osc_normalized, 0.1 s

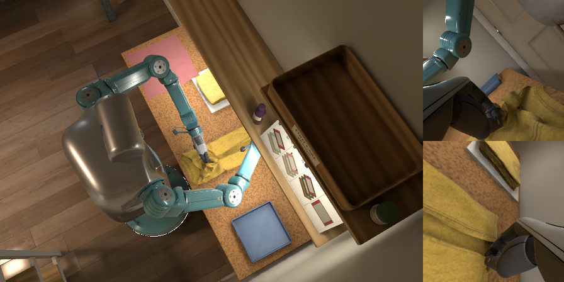R 610 -200 32, 12 -27 -96, 54 82 -17, 0, tips 15 46 122, 19 55 125, 4 53 124. L 327 -121 51, -7 -43 -90, 14 89 -43, 0, tips 14 -42 123, 17 -56 125, 4 -54 124. Base. Camera 108 -497 1698, 17 25 -95, 81 -59 -1

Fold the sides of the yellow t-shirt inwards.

[-0.002, 0.000, -0.009, 0.000, 0.000, 0.000, 1.00, 0.000, 0.000, 0.000, 0.000, 0.000, 0.000, 0.000, 0.000, 0.000, 0.003, 0.008, -0.018, 0.003, 0.000, -0.018, 1.00, 0.000, 0.000, 0.000, 0.000, 0.000, 0.000, 0.000, 0.000, 0.000, 0.000, 0.000, 0.000]
